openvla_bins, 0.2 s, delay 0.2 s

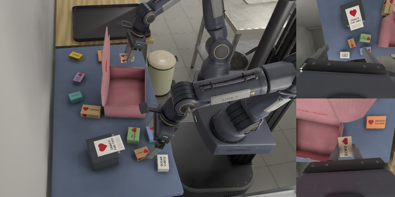R -93 -196 1264, -37 68 63, -27 -73 63, 39. L 7 133 898, -41 61 68, 2 -74 67, 110. Base. Camera 926, 7 -67 -74

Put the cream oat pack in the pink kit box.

116 152 114 127 144 145 87 128 128 128 128 128 128 255 128 128 128
